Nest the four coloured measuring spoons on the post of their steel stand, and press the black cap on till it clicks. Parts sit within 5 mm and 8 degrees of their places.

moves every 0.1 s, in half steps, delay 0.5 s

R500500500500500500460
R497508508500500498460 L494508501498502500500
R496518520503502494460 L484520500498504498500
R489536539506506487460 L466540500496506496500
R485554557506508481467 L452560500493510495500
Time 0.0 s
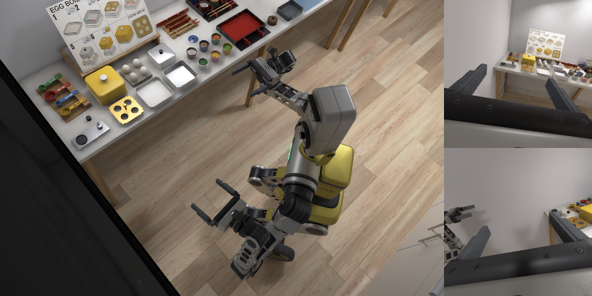C562 R541741443417507445445503584110e588806496 L510753340425507566566507575110e551820291

R486570569507508477500 L449578504491512493500
R492582572509510473500 L459594505489512493500
R500590568511510471500e552530502 L475604505489512493500
R511596562509510473500e555534494 L493608507491512493500
R518598556509510473500e559536493 L507610507491512493500
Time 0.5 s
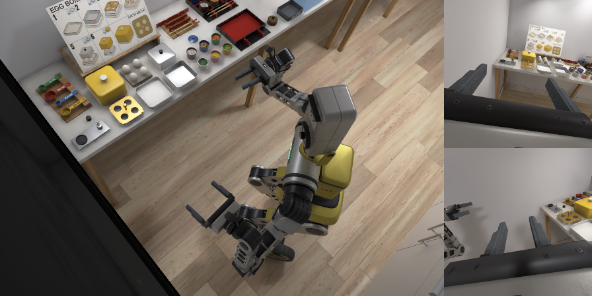C562 R539747449416514448448504585037e591808497 L505759340428510568569508572110e553823294

R524598553511510471500e561530493 L517608508491512493500
R528598552511512471500e579520497 L527606507491512493500
R534598550509512471500e587514498 L538604506491510493500
R539596549509510471500e581510493 L546602505491510493500
R540596551509510471500e583500496 L550598506491512493500
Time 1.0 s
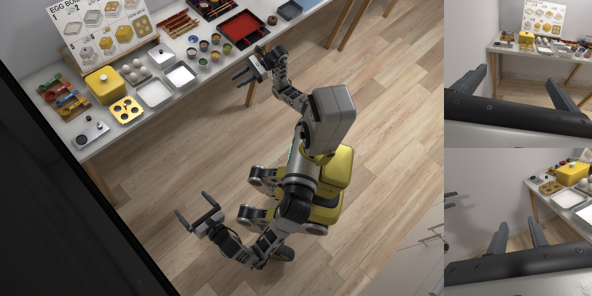C562 R540773469419541458458509590037e609818497 L498789341438522576578509561110e569838303

R542594553511512471500e575498493 L556594505491514493500
R544590555512512469500e571490494 L562592503489514493500
R546586558512512469500e565482495 L568590502489514491500
R547584562512510469500 L572588500489514491500
R549582564510510469500 L571586494489514491500
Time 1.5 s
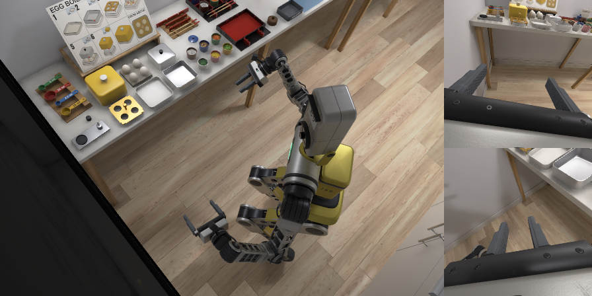C562 R549800483429565471470510595037e631822496 L508817343448532579585508552110e592844310

R549578566510512469500 L570586490487516490500e562482505
R549574566511512471500 L566590484487518490500e548482502
R549568562511510471500 L557594474487516490500e537482492
R542554551509508475500 L546592467487516490500e522486484
R530538536506506483500 L534588464489514493500
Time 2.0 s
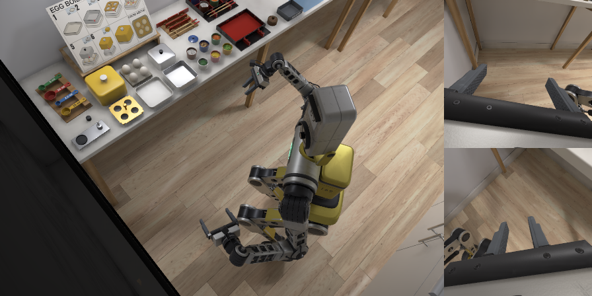C562 R560821498446583484481506598037e644820494 L525839344460542582591506541110e610843313

R518520520503504490500 L526572469491512493500
L517552478495508495500
R500502502 L508528487496504498500
L503510494
hold
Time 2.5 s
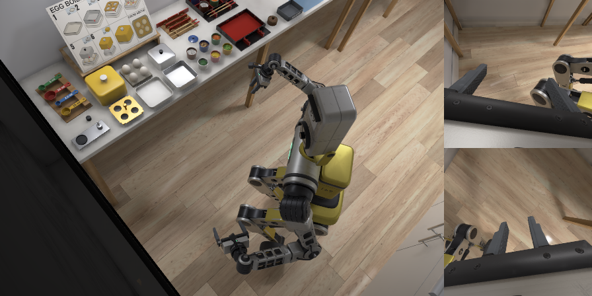C562 R572839514468595496491501600037e651817494 L540863338476554581596502527110e622838313

L500500500
hold
Re493512493
Re482530486
R500500500e472540479
Re470538478
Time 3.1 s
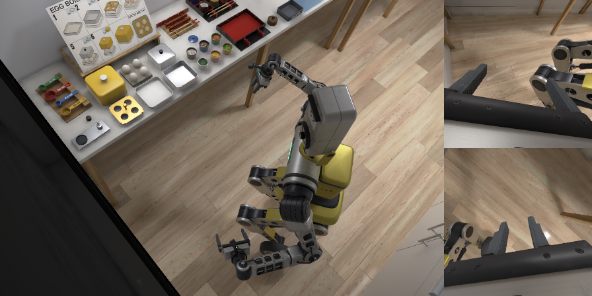C562 R573841515470595497492500600037e652817494 L543873334482557580598500522110e622837310

hold
hold
hold
R500498500 L500498500
R500492500e498496498 L500492500e498494504
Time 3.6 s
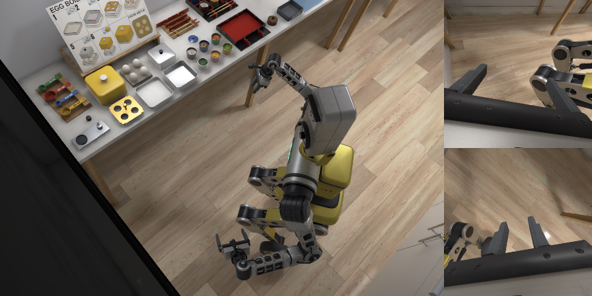C562 R573840515470595497492500600037e648822491 L543873334482557580598500522110e623837310

R500482500e498486498 L500482500e498484504
R500472500e500474498 L500472500e500472502
R500462500e500464500 L500464500e500464500
R500454500e500458502 L500454500e500458498
R500448500e500454504 L500446500e500456496
R500452500e500456502 L500452500e500456498
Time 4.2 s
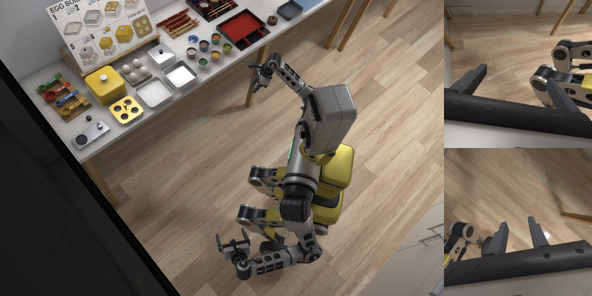C562 R573839515470595497492500600037e646824490 L543871334482557580598500522110e622836310

R500454500e500458500 L500456500e500458500
R500458500e500458500 L500458500e500458500
R500460500e502460498 L500460500e500458500
R500462500e502460498 L500460500e500458500
R500458500e500458500 L500458500e500458500
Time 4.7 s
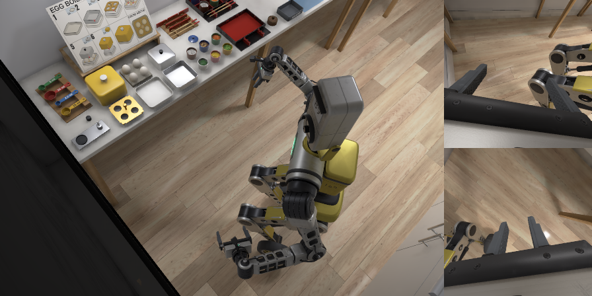C562 R573827515470595497492500600037e645814490 L543859334482557580598500522110e623827310

R500460500e500458498 L500460500e500458500
R498460500e500458498 L500460500e500458500
R500458500e502458500 L500458500e500458500
R500456500e502458500 L500456500e500460500
R500460500e502460498 L500460500e500460500
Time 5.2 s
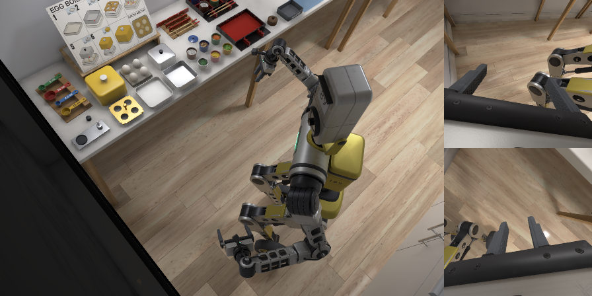C562 R574816515470595497492500600037e645802490 L543848334482557580598500522110e623815310

R500458500e500460498 L500460500e500460500
R500460500e500460498 L500460500e500460500
R500458500e500460500 L500458500e500460500
R500460500e502460498 L500460500e500460500
R500460500e502460498 L500460500e500460500
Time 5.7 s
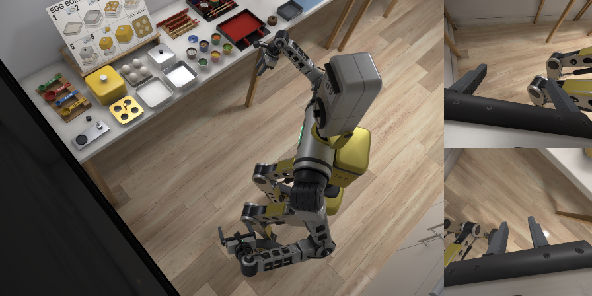C562 R573804515470595497492500600037e645791490 L543837334482557580598500522110e623804310

R500462500e502460498 L500462500e500460500
R500464500e502462496 L500464500e498460500
R500470500e503464494 L500470500e498460502
R500480500e503474494 L500480500e498472502
R500492500e502488496 L500490500e500488502
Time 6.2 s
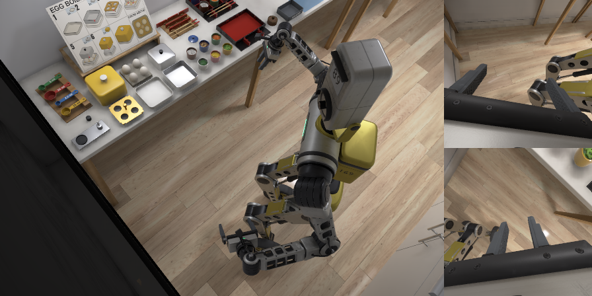C562 R574793515470595497492500600037e645780490 L543826334482557580598500522110e623792310

hold
hold
hold
L500500500
B505500498
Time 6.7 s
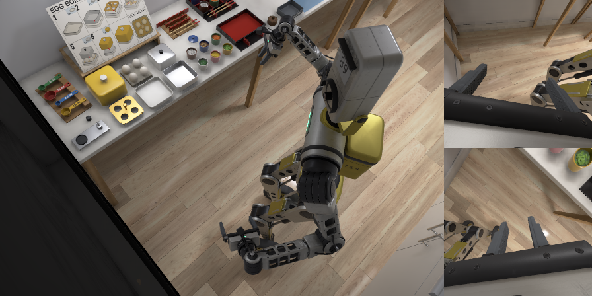C562 R573786515470595497492500600037e646770489 L543818334482557580598500522110e622782310

B515500495
B527500490
B539499486
B549499483
B556499480
L498500502 B561499478
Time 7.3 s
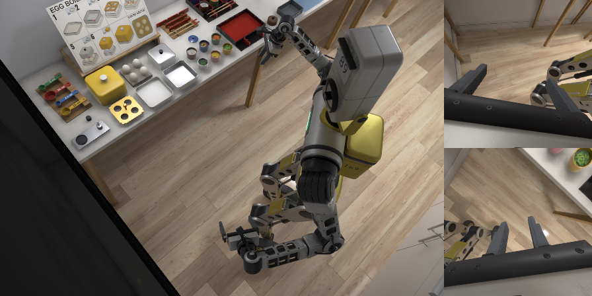C562 R573785516470595497492500600037e645770490 L542818334482557580598500522110e622782311

B564499477
B564499477
B562499477
B558498479
B551499481
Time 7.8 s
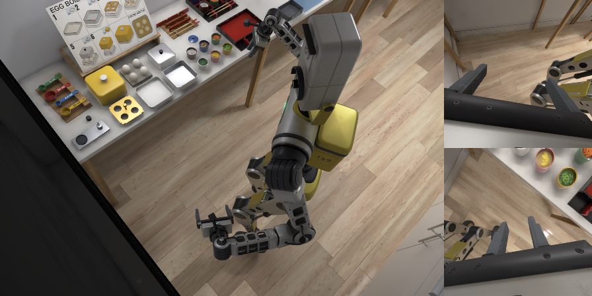C562 R558785526470595499498500600037e630770495 L516818347487557581599500516110e597782318

B542499485
B531500489
L502498498 B520500493
hold
B503500504
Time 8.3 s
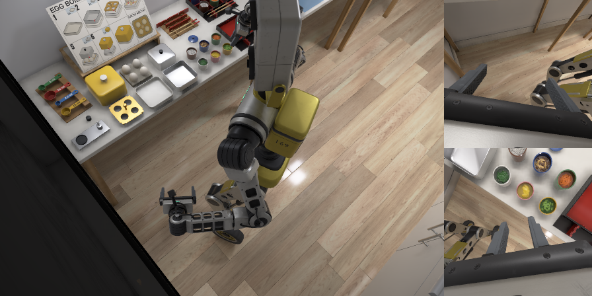C562 R538786543470595502507500600037e608770505 L482818368494557582600500507110e559782331

B504500514
B509500524
R496502500 B513500534
L500500500 B517501543
R498500500 B520501551
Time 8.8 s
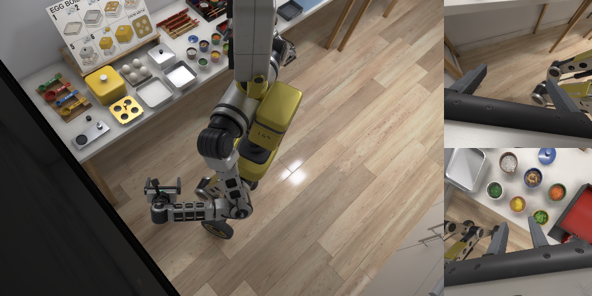C562 R532786549470595502509500600037e598770511 L470818376497557582600500504110e543782338

L500502498 B523501559
R498500500 B526501565
B528502571
B529502575
B530502578
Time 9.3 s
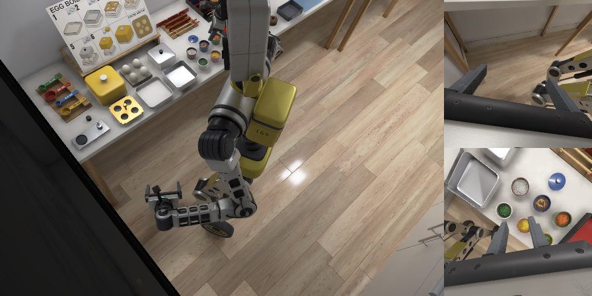C562 R506786547470595498495500600037e577770519 L469818367485557581598500518110e547782341

R500498500 B530502580
B531503581
B530503580
B530502578
B528502574
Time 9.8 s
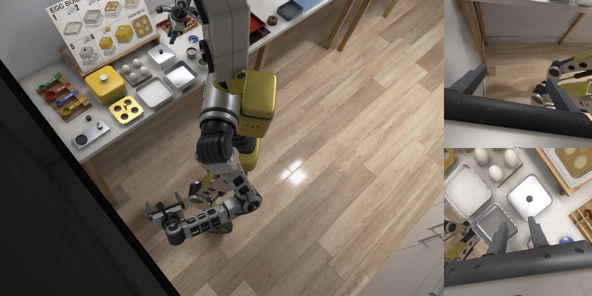C562 R461786536472595491472500596037e542769526 L469818352466557575591500541110e551782345

R500500500 B527502570
B525501564
B522501558
B519501550
B516501542
